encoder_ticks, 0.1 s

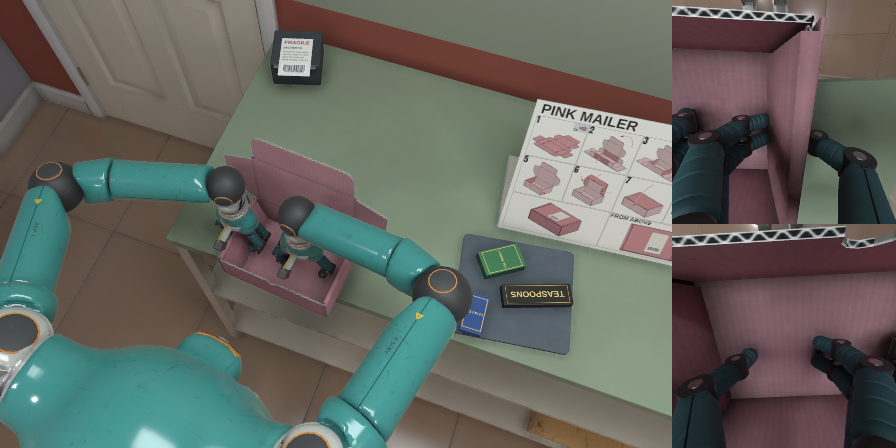R joints 93 40 -82 99 82 -78 -6, 445 -42 19, 0 0 -100, 7 100 0, 60, tips 0 -38 145, 12 39 146, -12 38 146. L joints 82 47 -69 103 76 -87 -22, 456 103 23, 0 0 -100, 8 100 0, 26, tips 0 20 143, 12 -23 144, -12 -23 145. Torso joints 449. Base. Camera 10 -302 1232, 41 17 -90, 35 -94 -2
3105,2503,1115,3177,2979,1157,1978,60,0,-38,145,12,39,146,-12,38,146,2976,2580,1269,3216,2914,1055,1794,26,0,20,143,12,-23,144,-12,-23,145,449,0,0,2048

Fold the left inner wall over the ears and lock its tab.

3098,2498,1106,3169,2973,1160,1975,58,0,-37,146,12,38,146,-12,37,147,2977,2579,1266,3210,2912,1053,1792,38,0,28,144,12,-30,146,-12,-29,146,448,0,0,2048
